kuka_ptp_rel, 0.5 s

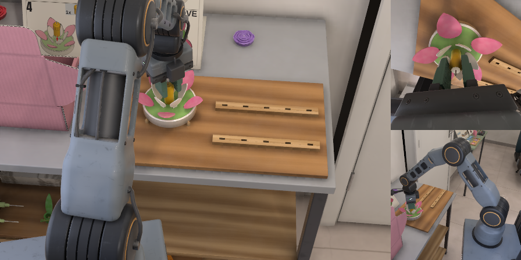R joints 20 37 99 -1 45 139, 506 -165 87, -1 -1 -100, 36 -93 0, 23. Torso joints 496. Camera -421 -69 1069, 63 -10 -77, -17 -99 0

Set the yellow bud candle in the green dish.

PTP_REL {A1 0.00, A2 0.48, A3 -0.02, A4 -0.01, A5 -0.47, A6 0.01}
GRIP(32.6)
